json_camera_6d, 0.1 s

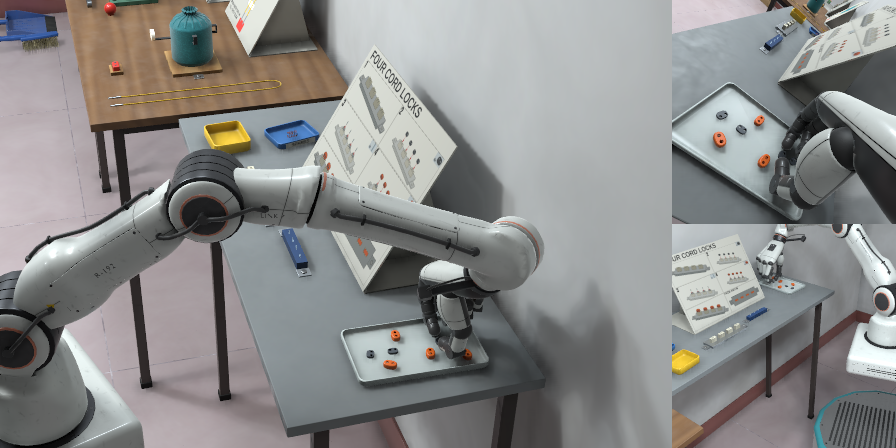R 167 188 1677, -2 84 55, -31 -52 79, 5, tips 24 47 155, 26 85 157, 8 62 106, -14 57 94, -30 56 85. Base. Camera 1077, 1 -84 -55
{"arm": {"position": [0.167, 0.188, 1.677], "rotation": [-0.950, 0.156, -0.271, -0.312, -0.523, 0.793], "gripper": 0.005, "thumb": [0.024, 0.047, 0.155], "index": [0.026, 0.085, 0.157], "middle": [0.008, 0.062, 0.106], "ring": [-0.014, 0.057, 0.094], "little": [-0.030, 0.056, 0.085]}, "base": [0.000, 0.000, 0.000]}

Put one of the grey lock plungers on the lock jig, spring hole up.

{"arm": {"position": [0.167, 0.190, 1.678], "rotation": [-0.950, 0.156, -0.271, -0.312, -0.523, 0.793], "gripper": 0.005, "thumb": [0.024, 0.047, 0.155], "index": [0.025, 0.085, 0.157], "middle": [0.008, 0.062, 0.106], "ring": [-0.014, 0.057, 0.094], "little": [-0.030, 0.055, 0.085]}, "base": [0.000, 0.000, 0.000]}
